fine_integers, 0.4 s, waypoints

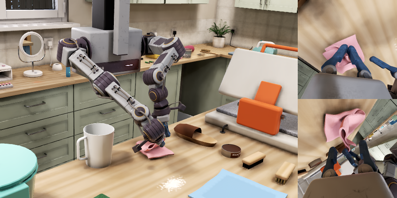R 437 -61 87, -57 58 -58, -82 -40 40, 55. L 416 25 82, 20 19 -96, 70 -72 0, 0. Base. Camera 1371 -933 671, -71 63 -31, 65 76 6
43659,-6068,8673,-21228,16353,13770,5519,41647,2481,8214,-27948,-11329,-3896,0,0,0,0

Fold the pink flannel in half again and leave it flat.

42271,-4220,7170,-21199,16273,13693,5041,41647,2478,8219,-27948,-11328,-3895,57,9,-9,0
